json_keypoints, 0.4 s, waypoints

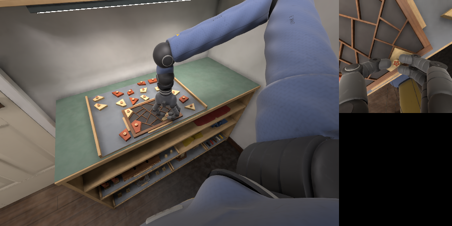R 574 -293 866, 2 -2 -100, -66 -75 0, 15, tips 0 -21 159, 15 17 160, -15 16 160. Base. Camera 124 -48 1434, 59 -35 -73, -51 -86 0
{"arm": {"points": [571.8, -291.3, 986.3, 585.5, -279.9, 866.4, 562.2, -306.3, 866.4], "thumb": [0.0, -21.1, 158.8], "index": [15.2, 16.8, 160.1], "middle": [-15.2, 16.4, 160.1]}, "base": [0.0, 0.0, 0.000]}

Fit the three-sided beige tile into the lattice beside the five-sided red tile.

{"arm": {"points": [571.9, -300.8, 1004.6, 590.1, -283.9, 884.6, 558.2, -321.1, 884.6], "thumb": [0.0, -26.9, 158.7], "index": [15.2, 25.3, 160.1], "middle": [-15.2, 25.7, 160.1]}, "base": [0.0, -0.1, 0.000]}
